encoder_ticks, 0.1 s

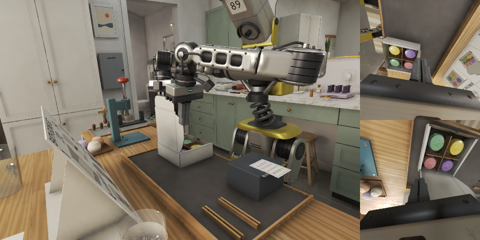R joints 106 44 -99 108 94 -80 38, 456 -154 191, 18 8 -98, -42 91 0, 2. L joints 90 24 -79 83 94 -91 -31, 494 54 191, 0 -19 -98, 100 0 0, 2. Torso joints 446. Base. Camera 862 592 363, -53 -81 -25, -82 56 -6
3253,2554,921,3277,3122,1140,2484,2,3072,2320,1146,2988,3121,1009,1699,2,446,0,0,2048

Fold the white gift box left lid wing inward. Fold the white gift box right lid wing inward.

3281,2492,893,3277,3112,1126,2809,0,3073,2320,1146,2987,3122,1008,1698,0,445,0,0,2048
